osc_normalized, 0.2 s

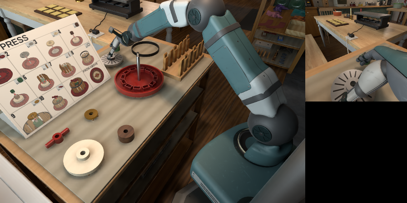R 814 139 69, 35 54 -77, 84 -54 0, 96, tips 15 -12 123, 21 106 124, 4 106 125. Base. Camera -62 453 572, 61 -40 -68, -54 -84 0

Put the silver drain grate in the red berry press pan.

[0.000, 0.000, 0.000, 0.000, 0.000, 0.000, -0.77, 0.000, 0.000, 0.000, -0.025, 0.000, 0.000, 0.000, -0.288, -0.094, 0.000, 0.000, 0.000]
